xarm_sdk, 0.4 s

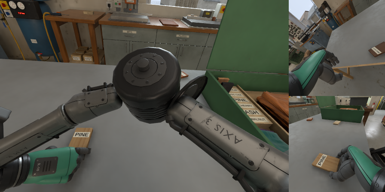R 438 65 814, 56 -17 -82, -28 -96 0, 32, tips 16 13 124, 16 76 125, 6 44 66, -10 41 59, -22 40 53. L 355 499 971, 13 3 -99, -98 -13 -13, 35, tips 15 -22 124, 21 -72 125, 4 -71 125, -13 -72 122, -28 -74 109. Base. Head -20 26. Camera 193 -31 1206, 71 -31 -63, -33 -94 8
right.set_servo_cartesian([437.6, 65.0, 813.8, 179.9, -35.4, -16.4])
right.set_gripper_position(288)
right.move_thumb(16.4, 12.5, 124.4)
right.move_index(15.9, 76.3, 125.2)
right.move_middle(6.2, 43.7, 66.1)
right.move_ring(-10.0, 40.9, 58.5)
right.move_little(-21.6, 40.4, 52.9)
left.set_servo_cartesian([355.1, 498.6, 971.3, -172.6, 0.5, -82.2])
left.set_gripper_position(308)
left.move_thumb(15.0, -21.7, 123.8)
left.move_index(20.9, -71.8, 125.4)
left.move_middle(3.7, -71.2, 125.2)
left.move_ring(-12.6, -72.1, 121.7)
left.move_little(-27.8, -73.8, 109.4)
base.move(0.0, 0.0, 0.0)
head.move(-20.0, 26.1)

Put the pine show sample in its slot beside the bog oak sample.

right.set_servo_cartesian([435.7, 61.7, 858.8, 179.7, -35.1, -17.1])
right.set_gripper_position(159)
right.move_thumb(17.3, 40.2, 119.2)
right.move_index(18.5, 49.4, 118.2)
right.move_middle(6.2, 44.7, 63.0)
right.move_ring(-9.9, 41.9, 56.4)
right.move_little(-21.5, 41.3, 51.2)
left.set_servo_cartesian([355.3, 498.5, 971.3, -172.6, 0.5, -82.2])
left.set_gripper_position(312)
left.move_thumb(14.9, -21.7, 124.2)
left.move_index(20.8, -72.3, 125.0)
left.move_middle(3.9, -70.4, 125.1)
left.move_ring(-12.5, -72.4, 121.4)
left.move_little(-28.3, -73.6, 109.4)
base.move(-0.1, 0.0, 0.0)
